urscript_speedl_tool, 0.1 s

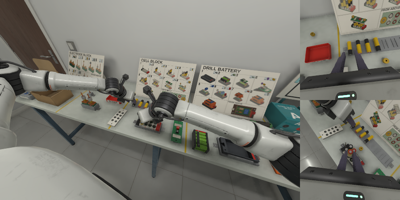R -19 413 352, -26 82 51, 89 -1 46, 20. L -126 451 527, 17 82 55, 95 0 -30, 37. Base. Head 27 40. Camera 515, 0 64 77, 100 0 0

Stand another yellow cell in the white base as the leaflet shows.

speedl(in_tool([-0.003, -0.002, 0.007, 0.00, 0.00, 0.00]), a=5) # right
rq_move(255) # right
speedl(in_tool([0.000, 0.000, 0.000, 0.00, 0.00, 0.00]), a=5) # left
rq_move(182) # left
set_base([0.000, 0.000, 0.00])
set_head([0.00, 0.00])
